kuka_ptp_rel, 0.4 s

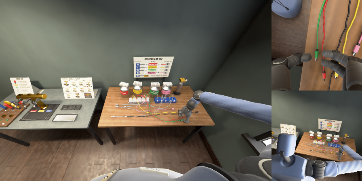R joints 48 68 -77 96 -65 -18 109, 599 -558 55, 0 0 -100, 100 7 0, 28, tips 0 -26 158, 15 24 160, -15 24 160. Torso joints 931. Base. Camera 137 -17 971, 72 -5 -70, -8 -100 -1

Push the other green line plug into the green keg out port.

PTP_REL {A1 -1.45, A2 -1.88, A3 -1.23, A4 -3.36, A5 3.13, A6 -0.28, A7 -2.11}
GRIP(27.5)
